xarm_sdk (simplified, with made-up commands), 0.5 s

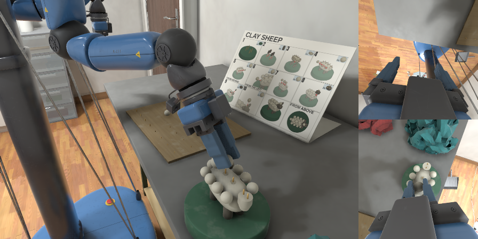R 291 -566 151, 25 -46 -85, -86 -50 2, 26. L 177 216 201, -7 0 -100, 0 -100 0, 94. Base. Camera 59 -916 454, 32 82 -47, 92 -38 -4
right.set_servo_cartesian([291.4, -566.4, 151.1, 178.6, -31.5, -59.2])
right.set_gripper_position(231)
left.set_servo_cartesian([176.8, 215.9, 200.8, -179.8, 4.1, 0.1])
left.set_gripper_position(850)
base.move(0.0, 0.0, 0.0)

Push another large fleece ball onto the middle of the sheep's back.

right.set_servo_cartesian([291.4, -566.7, 133.9, 179.2, -31.6, -59.5])
right.set_gripper_position(0)
left.set_servo_cartesian([177.0, 216.1, 200.7, -179.8, 4.1, 0.1])
